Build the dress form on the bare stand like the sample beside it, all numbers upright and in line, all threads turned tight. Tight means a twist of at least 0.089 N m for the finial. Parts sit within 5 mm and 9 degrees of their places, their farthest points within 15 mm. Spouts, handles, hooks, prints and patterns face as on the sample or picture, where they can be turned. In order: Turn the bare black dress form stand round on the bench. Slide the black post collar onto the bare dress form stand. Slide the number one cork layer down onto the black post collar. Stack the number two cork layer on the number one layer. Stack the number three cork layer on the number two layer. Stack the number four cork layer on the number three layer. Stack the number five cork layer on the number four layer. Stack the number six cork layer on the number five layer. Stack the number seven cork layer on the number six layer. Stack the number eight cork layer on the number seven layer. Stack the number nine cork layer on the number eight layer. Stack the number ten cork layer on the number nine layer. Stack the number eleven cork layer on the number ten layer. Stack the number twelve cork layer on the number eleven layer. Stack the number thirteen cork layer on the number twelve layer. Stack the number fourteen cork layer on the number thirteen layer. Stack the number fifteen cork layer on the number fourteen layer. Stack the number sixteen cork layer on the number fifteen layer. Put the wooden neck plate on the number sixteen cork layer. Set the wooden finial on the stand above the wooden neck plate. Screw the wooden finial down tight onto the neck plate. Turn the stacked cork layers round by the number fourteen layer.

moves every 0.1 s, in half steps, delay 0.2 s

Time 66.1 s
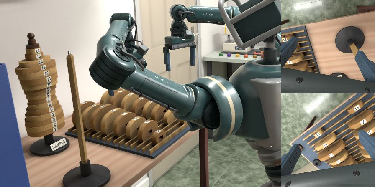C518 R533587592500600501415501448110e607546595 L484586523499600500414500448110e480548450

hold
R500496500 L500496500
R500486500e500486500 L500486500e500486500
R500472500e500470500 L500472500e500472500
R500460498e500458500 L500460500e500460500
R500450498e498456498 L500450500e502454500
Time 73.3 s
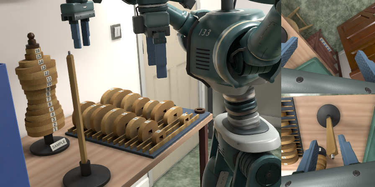C518 R452545517499600499451499413038e491509579 L506550444499600500513500401110e571512411

R492496501502538500500e508492487
R490496500500540502500
R489494502500540502500
R489496504500540500500
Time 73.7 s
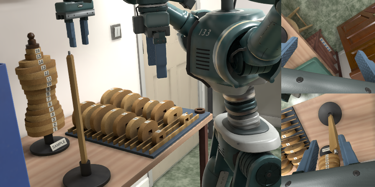C518 R450544517498600500428499430038e492508577 L506550444499600500513500401110e571512411

R489496506500540498500
R487496506500540498500
R484496510500540500500
R484496512500540500500
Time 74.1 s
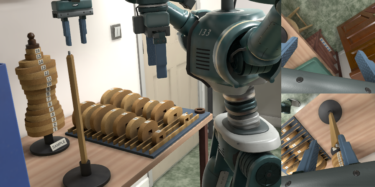C518 R447543518499600500411499454038e492508575 L506550444499600500513500401110e571512411

R482496513500538500500
R482498513500538498500
R482502511498538500500
R484504510498536500500
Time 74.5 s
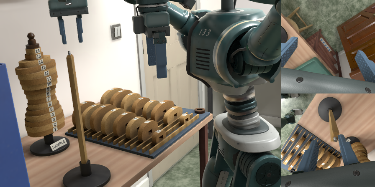C518 R444542520499600501403499477038e492509574 L506550444499600500513500401110e571512411

R488508510500530500500
R493512507500524500500
R495512503500518500500
R498510502500510500500
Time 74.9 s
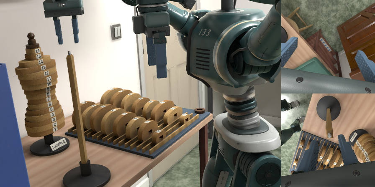C518 R441544522500600500400500503038e491510575 L506550444499600500513500401110e571512411

hold
hold
R500500500
hold
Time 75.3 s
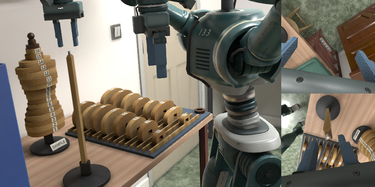C518 R441545522500600500400500508038e491510575 L506550444499600500513500401110e571512411

R500502500
R500508500
R500516498
R500530498500502498500e497502506
R500542498
R500548498
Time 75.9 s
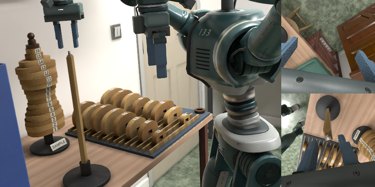C518 R441549522500600500400500508038e490510576 L506550444499600500513500401110e571512411

R500546500
R500534500
R500522500
R500512500
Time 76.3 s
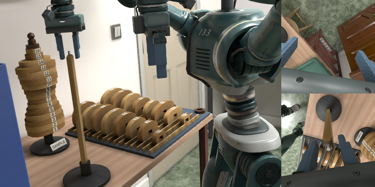C518 R441557522500600500400500508038e488512579 L506550444499600500513500401110e571512411

hold
hold
hold
R502498500500500500462
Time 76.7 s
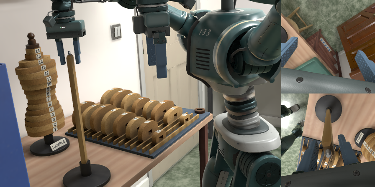C518 R441559522500600500400500508038e488513579 L506550444499600500513500401110e571512411

hold
R500500500
hold
hold
hold
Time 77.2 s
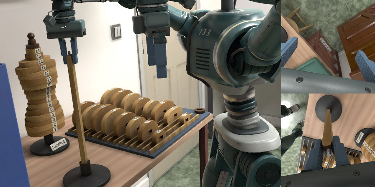C518 R441559522500600500400500508016e488512580 L506550444499600500513500401110e571512411

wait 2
R502500498500494500500
R500500498500486500500
R500500498500470500500
R502500498500448500500
R502502498500434500500
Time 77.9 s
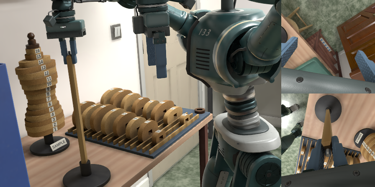C518 R441559522500600500400500504016e488513580 L506550444499600500513500401110e571512411

R500502500498428500500
R500500500500426498500
R498500500500424500500e498506500
R502500498500424498500
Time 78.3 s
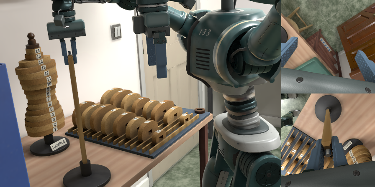C518 R441559522500600500407500462016e487515580 L506550444499600500513500401110e571512411

R502500500500428500500
R502500500500442500500
R500500502502460500500
R498500500500478500500
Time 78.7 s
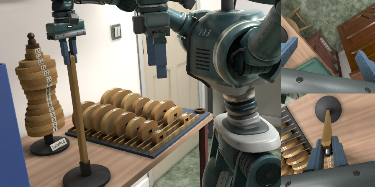C518 R441559521501600500438500422016e486516581 L506550444499600500513500401110e571512411

hold
hold
hold
R500500500500500500540
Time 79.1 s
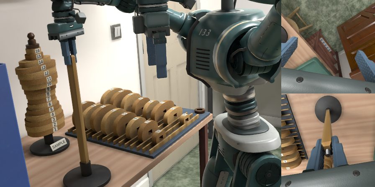C518 R441559522501600500449500414016e486516581 L506550444499600500513500401110e571512411

R500500500500500500540
R500500500500500500540
R500500500500500500538
hold
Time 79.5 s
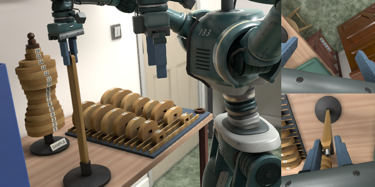C518 R441559521501600500449500414038e486516581 L506550444499600500513500401110e571512411

hold
hold
hold
hold
